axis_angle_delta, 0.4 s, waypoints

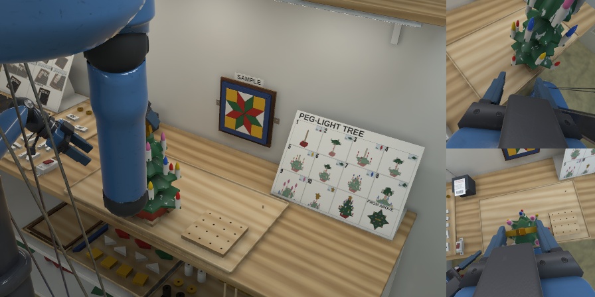R 455 -42 338, 59 -11 -80, -19 -98 0, 63. L 406 141 198, 36 -62 -69, -86 -50 0, 62. Base. Camera -604 -678 989, 80 30 -52, 37 -93 4

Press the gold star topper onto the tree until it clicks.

right position: 0.1 -0.1 -1.1; rotation: -0.05 1.00 0.02 0.8; gripper: 5.3
left position: 0.1 0.0 0.0; rotation: 0.10 0.99 0.08 0.1
base: 0.0 0.0 0.0
